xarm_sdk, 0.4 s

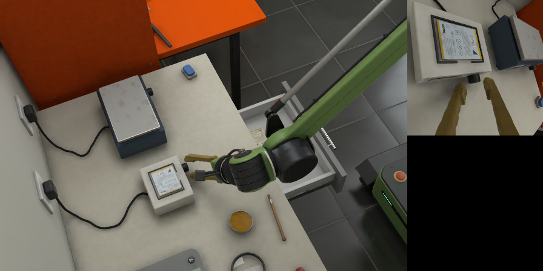R 1017 -133 808, 34 -64 -69, 0 -74 68, 31. Camera 1169 536 1982, -15 -53 -83, -93 37 -7
arm.set_servo_cartesian([1016.9, -132.9, 807.6, 135.6, -14.7, 13.7])
arm.set_gripper_position(276)

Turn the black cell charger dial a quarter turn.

arm.set_servo_cartesian([1023.5, -144.1, 795.4, 135.6, -14.8, 13.7])
